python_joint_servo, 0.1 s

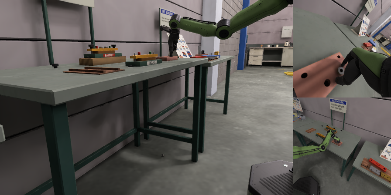R joints 40 49 58 -98 76, 463 -659 898, 1 -1 -100, -32 -95 0, 26, tips 15 17 124, 15 73 125, 7 43 74, -10 40 66. Torso joints 646. Base. Camera 968 636 944, -24 -94 -24, -97 25 -2
arm.servo_j([0.693, 0.853, 1.007, -1.716, 1.328])
arm.gripper.move(0.026)
arm.move_thumb(0.015, 0.017, 0.124)
arm.move_index(0.015, 0.073, 0.125)
arm.move_middle(0.007, 0.043, 0.074)
arm.move_ring(-0.010, 0.040, 0.066)
torso.move(0.646)
base.move(0.000, 0.000, 0.000)

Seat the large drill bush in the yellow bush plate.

arm.servo_j([0.680, 0.848, 1.009, -1.720, 1.330])
arm.gripper.move(0.035)
arm.move_thumb(0.018, 0.013, 0.126)
arm.move_index(0.014, 0.082, 0.126)
torso.move(0.645)
